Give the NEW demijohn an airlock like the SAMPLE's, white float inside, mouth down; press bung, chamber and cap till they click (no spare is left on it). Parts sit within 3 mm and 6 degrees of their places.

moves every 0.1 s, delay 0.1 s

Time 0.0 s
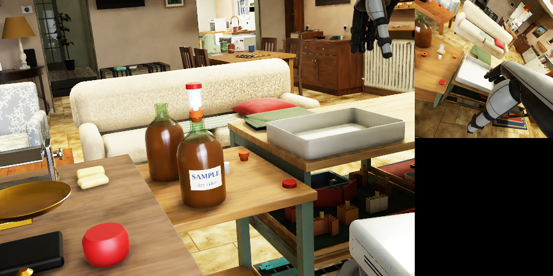C516 R605530536501600500489500599136t521485675i530648677m506649678r482650673l460647646e608469400

hold
B504501500
B514505500
R500500501 B529510500
B542514500
B550516500
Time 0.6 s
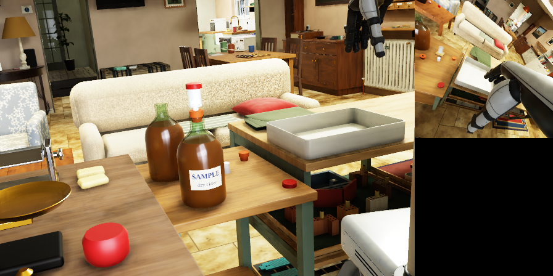C516 R602530541501600501489499599136t521485675i530648677m506649678r482650673l460647646e605470406

B555518500
B555518500
B552517500
B545515500
B536512500
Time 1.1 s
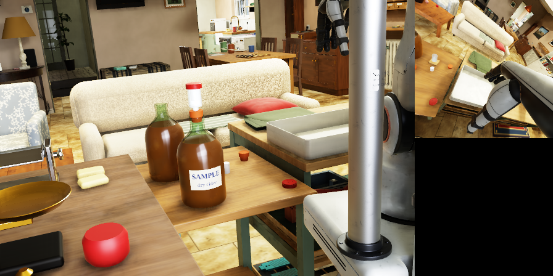C516 R588531572501600500489500599136t521485675i530648677m506649678r482650673l460647646e593469433

B522507500
hold
hold
hold
hold
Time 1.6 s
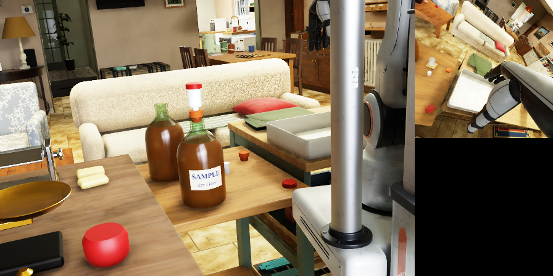C516 R585530578501600500489500599136t521485675i530648677m506649678r482650673l460647646e588469443

hold
hold
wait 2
Ri501500500r500497501
Ri502500500m501500500r500465500l501486506
Ri503500500m502500500r501423476l505444506
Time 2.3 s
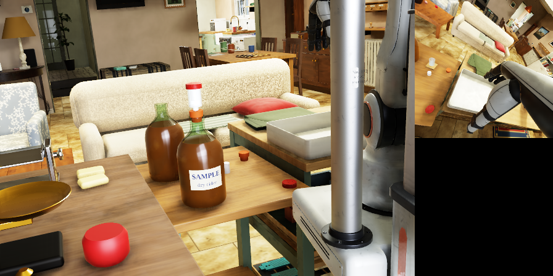C516 R585530579501600500489500599136t521485675i530648677m506649678r482647673l460647646e588469443

Rm503500500r503418439l510413476
Rr504449424l508429440
Rr502485449l504467438
Ri501500500r501499480l501497464
Rl501501492
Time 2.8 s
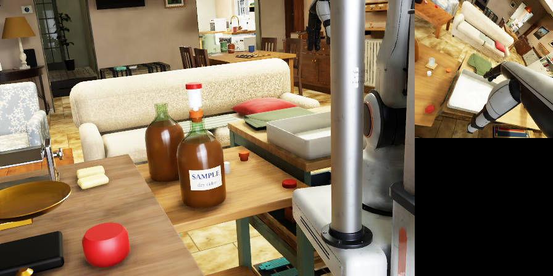C516 R585530579501600500490500599136t521484675i533648677m509649678r486557596l469554592e588469443

R498502500t500503501i500494501m500497500r500500498l501501495
R491508500500497500500t500509501i500488501m500491500
R482515501500494500500t500511501i500486500m500488500
R472524502500492501500t500511500i500489500m500488500
R465530503501490501500t500511500i500489500m500488500
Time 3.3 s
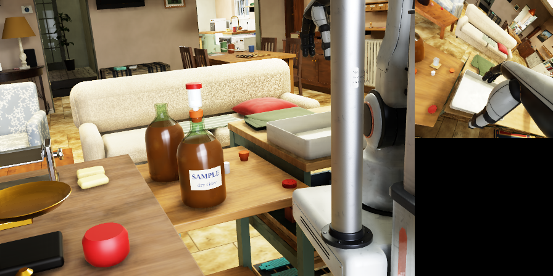C516 R579535579501600500484500599121t522495677i534634678m509639678r486557594l470555585e589469444

R462533503501489501500t500513500i500487500m500488500
R461533502501489502500t500513500i500488500m500488500
R461533502501489503500t500512500i500488500m500488500
R461533503501489503500t500511500i500488500m500488500
R461533503501489502500t500511500i500488500m500488500
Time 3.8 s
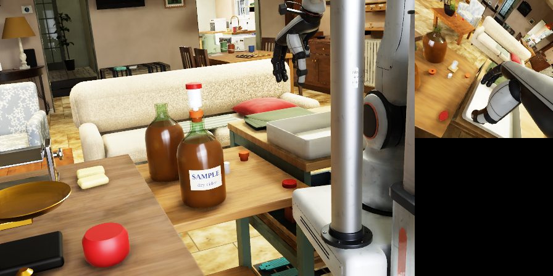C516 R558553580500600500463500593083t521513677i533615678m509620678r486557594l470555585e590468450

R461533503501489502500t500510500i500488500m500488500
R460534502501489503500t500510500i500495500m500488500
R461534503501489503500t500509500i500496500m500495500
R461534503501488502500t500503500i500498500m500495500
R462533503501489502500t500504499i500494499m500497499r500500499l500500499
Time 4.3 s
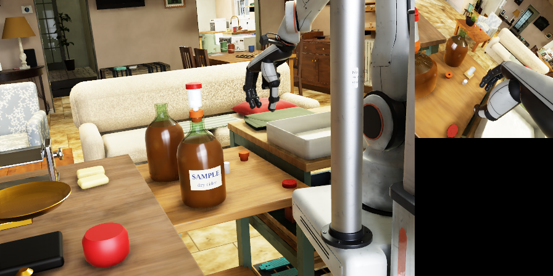C516 R536572582498600500444499583053t521529677i533603678m509604678r486557594l470555585e588468464

R461533503501489502500t500501500i500499500m500498500r500500501l501500500
R461533503501489502500t500504500i500498500m500498500r500501500
R461533503501489502500t501512498i500495499m500494498r500501497l500501497
R461533503501489503500t500502500i500501500m500499500r500501500l500501500
R461534503501488503500t500498501m500502501r500500501l500500501
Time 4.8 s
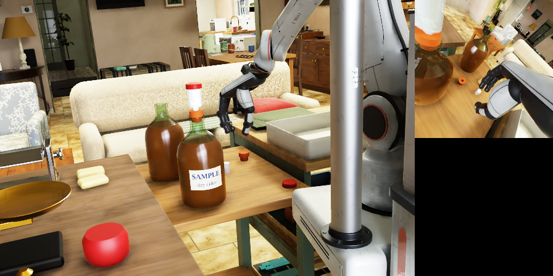C516 R515591583498600499428499569039t522537675i533596677m509598677r486558592l470556583e579471482

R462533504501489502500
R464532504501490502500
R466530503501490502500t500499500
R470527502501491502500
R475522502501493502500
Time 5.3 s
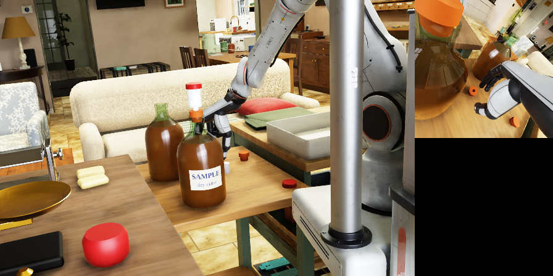C516 R495609584497600498415498553048t522532677i533601678m509601678r486557594l470556585e567481499

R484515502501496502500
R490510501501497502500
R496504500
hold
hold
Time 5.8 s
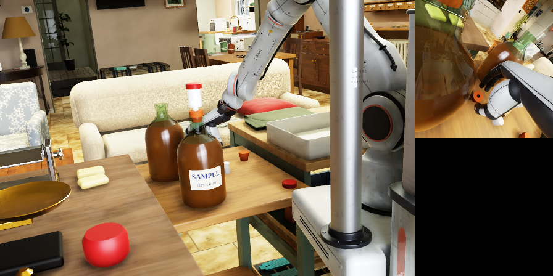C516 R488616585496600499412497547048t522532677i533601678m509601678r486557594l470556585e561486506

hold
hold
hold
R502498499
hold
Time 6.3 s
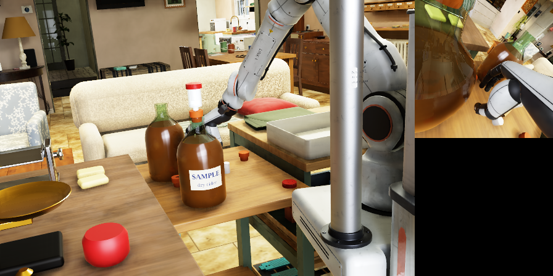C516 R488616585495600499412496547048t522532677i533601678m509601678r486557594l470556585e562486506

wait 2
R501498499
R501494499e500495500
R501486499e500487501
R501478499e500480500
R501473499e501477499
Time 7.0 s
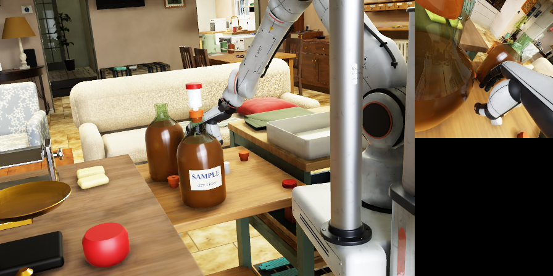C516 R488613585495600499412496547048t522532677i533601678m509601678r486557594l470556585e562484506

R501472499e501478498
R500476500e500480500
R501481500e499481502
R501481499e499480502
R501482499e499481502
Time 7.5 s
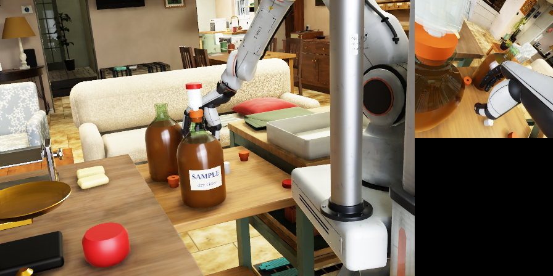C516 R488601585495600499412496547048t522532677i533601678m509601678r486557594l470556585e562472505

R501489499e499488503
R501497499
hold
hold
hold
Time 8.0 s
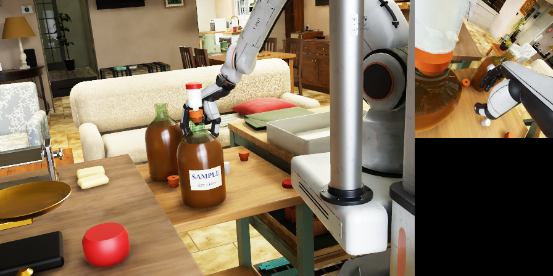C516 R488596585495600499412497547048t522532677i533601678m509601678r486557594l470556585e562466506

R505490499500504500500
R509481498499508499500
R509476498499510499500
R506477498499511498500
R503481498499511497500
